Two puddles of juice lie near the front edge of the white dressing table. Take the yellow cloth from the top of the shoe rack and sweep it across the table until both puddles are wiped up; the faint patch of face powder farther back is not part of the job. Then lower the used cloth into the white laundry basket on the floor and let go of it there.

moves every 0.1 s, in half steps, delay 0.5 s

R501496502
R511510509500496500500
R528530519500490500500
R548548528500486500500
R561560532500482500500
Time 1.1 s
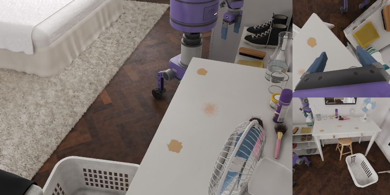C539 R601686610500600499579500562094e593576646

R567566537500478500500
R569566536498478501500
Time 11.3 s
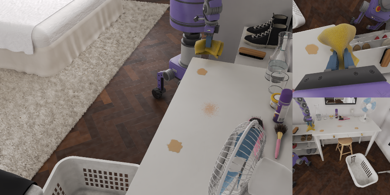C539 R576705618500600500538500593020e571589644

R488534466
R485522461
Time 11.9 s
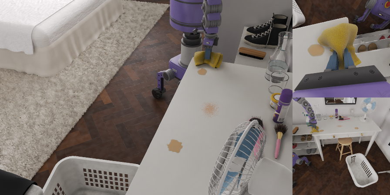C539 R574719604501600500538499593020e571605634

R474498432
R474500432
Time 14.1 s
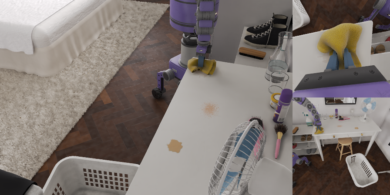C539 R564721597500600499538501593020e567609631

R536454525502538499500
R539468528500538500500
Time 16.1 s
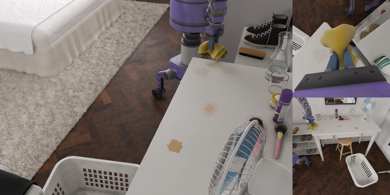C539 R581705611500600500579500562019e577590640

hold
B500497501
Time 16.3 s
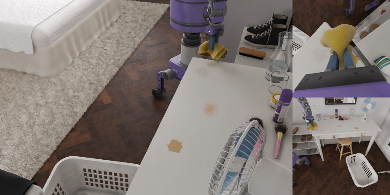C539 R581705611500600500579500562019e577590640

B500492503
B499485506
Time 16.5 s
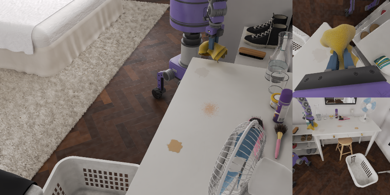C539 R581705611500600500579500562019e577590640

B499479508
B499473510
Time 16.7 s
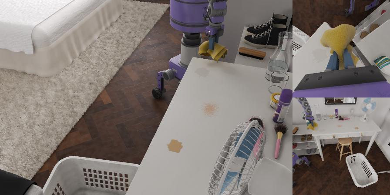C539 R581705611500600500579500562019e577590640

B499468512
B499463514
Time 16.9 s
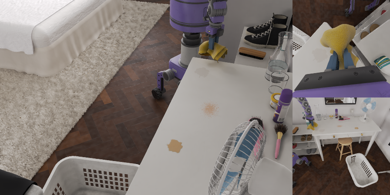C539 R580705611500600499578501562019e577590639

B499459516
B498454518
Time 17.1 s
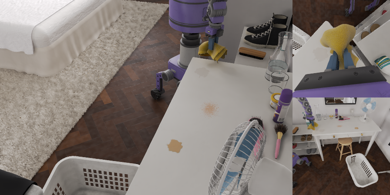C539 R579705609500600499578501563019e574590637

B498449520
B498445522
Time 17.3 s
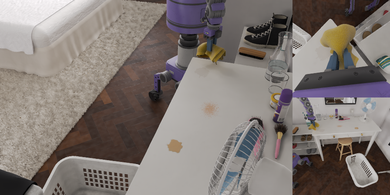C539 R575705604500600500577500564019e570590632

B499441523
B499437524
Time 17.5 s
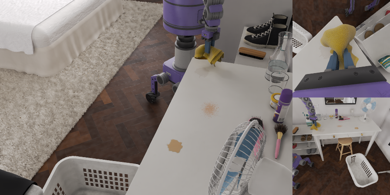C539 R572705599500600500575500566019e566590627

R498498498502498500500 B499435525
B498433526
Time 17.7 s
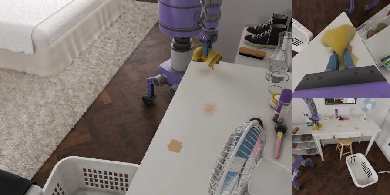C539 R567705593500600499574501568019e561590620

R498496500500496500500 B498431527
R498496502 B498429528
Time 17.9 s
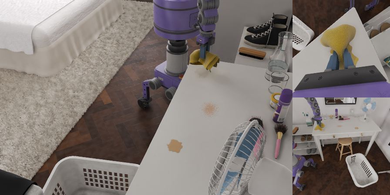C539 R562705585500600499571500570019e555590612

B499428528
B499427528
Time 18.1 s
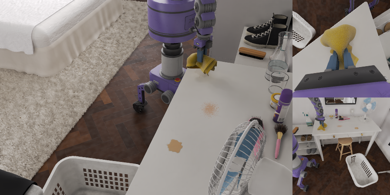C539 R557705576500600500569500573019e549590603

B498427528
B498428528
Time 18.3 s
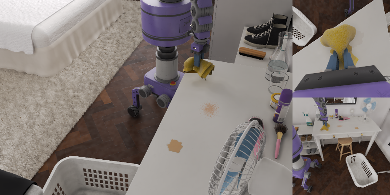C539 R552705566500600500565500576019e543590593

B498429528
B499430527
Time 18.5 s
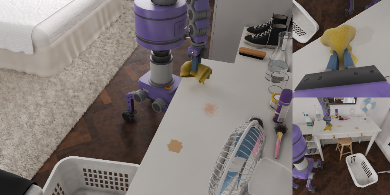C539 R547705556500600500562500579019e537590582

B499432526
B498435525
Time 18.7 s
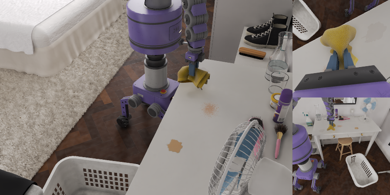C539 R543705545500600500558500581019e531590571

B498437524
B499441523
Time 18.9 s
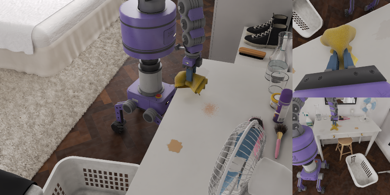C539 R539705534500600500555500584019e526590560

B499444522
R499496504500496500500 B498448520
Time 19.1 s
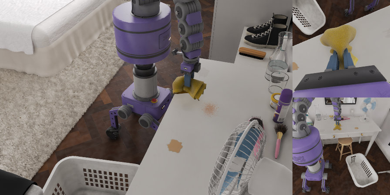C539 R535705524500600500551500586019e522590549

B498453518
B499458517
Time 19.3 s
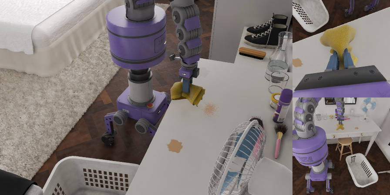C539 R532705514500600500548500588019e518590539

B499462515
B499467512
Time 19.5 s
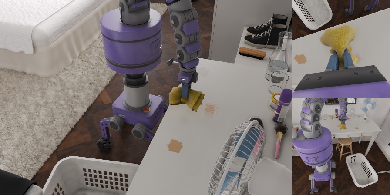C539 R531705505500600500545500589019e516590530

B499473510
B499479508
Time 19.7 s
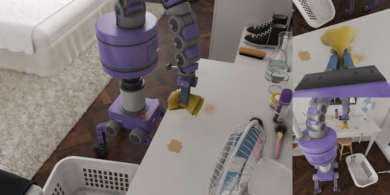C539 R529705498500600500542500591019e513590522

R501496504 B499485506
B500491504
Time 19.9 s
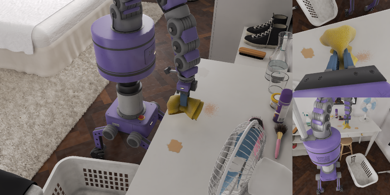C539 R528705492500600500540500592019e512590516

hold
hold
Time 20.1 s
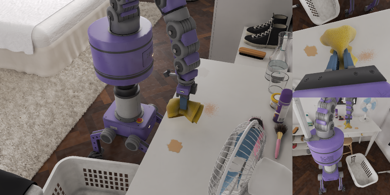C539 R527705487500600500538500592019e511590511

hold
hold
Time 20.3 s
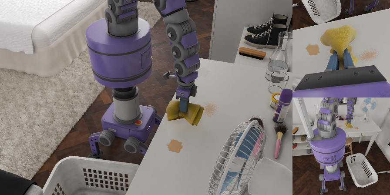C539 R527705485500600500537500593019e510590509

hold
hold
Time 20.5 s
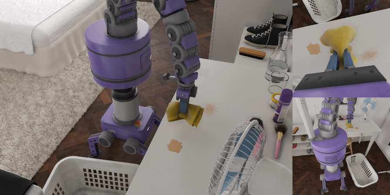C539 R527705484500600500537500593019e510590508

hold
hold
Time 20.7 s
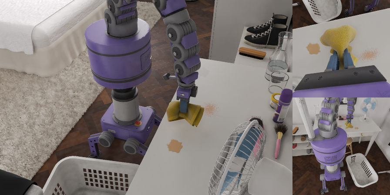C539 R527705485500600500537500593019e510590508

hold
R498518483
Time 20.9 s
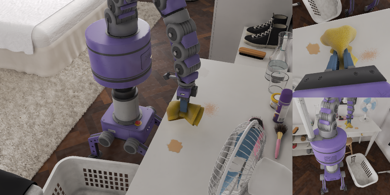C539 R527705485500600500537500593019e510590508

R495540462
R494550451
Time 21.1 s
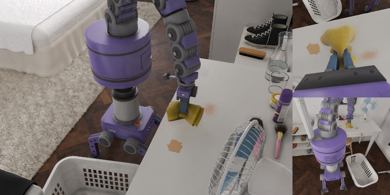C539 R527705485500600500537500593019e510590508

R490550456
R491544463
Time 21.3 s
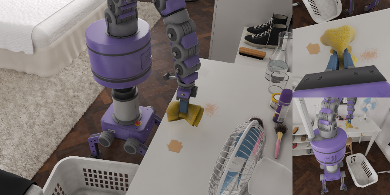C539 R527705485500600500537500593019e510590508

R487534468
R483522461
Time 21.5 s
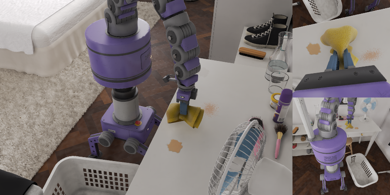C539 R527710480500600501537500593019e510595504

R478510447
R474506440
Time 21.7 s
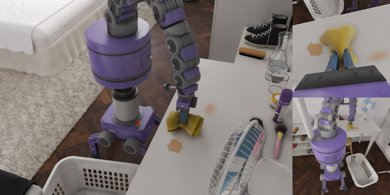C539 R526716475500600501537499593019e510602500

R472504433
R472504431
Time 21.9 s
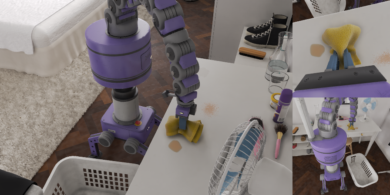C539 R525720471500600501537499593019e509606498

R470504431
R470504431
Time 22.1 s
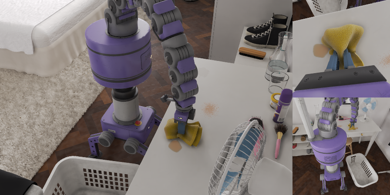C539 R523721465500600501537499593019e507609495

R470504432
R470506431
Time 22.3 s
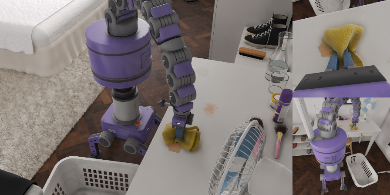C539 R520721458500600501537499593019e506612492

R471502435
R465504460
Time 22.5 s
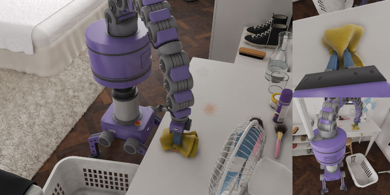C539 R517721450500600501537499593019e504615489

R460502488
R472504522
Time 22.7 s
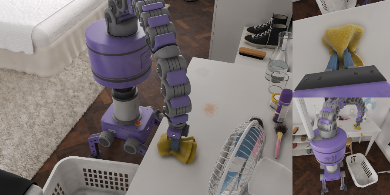C539 R513721443500600501537499593019e502620486

R494502548
R514502567
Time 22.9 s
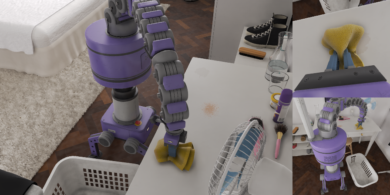C539 R510721436500600501537499593019e501625483

R524502576
R528500577
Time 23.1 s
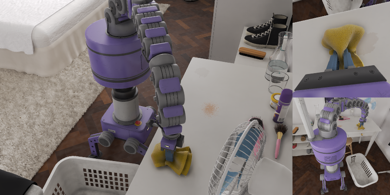C539 R506721433500600500537500593019e498625482

R528502577
R528502577
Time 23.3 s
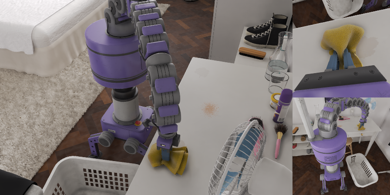C539 R505721437500600500537500593019e497621483

R526502577
R522494569
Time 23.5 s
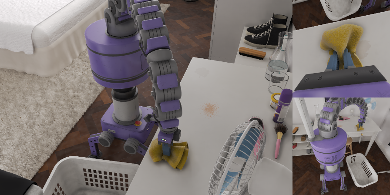C539 R508722445500600499537501593019e498616486

R511486563
R490462549502496499500
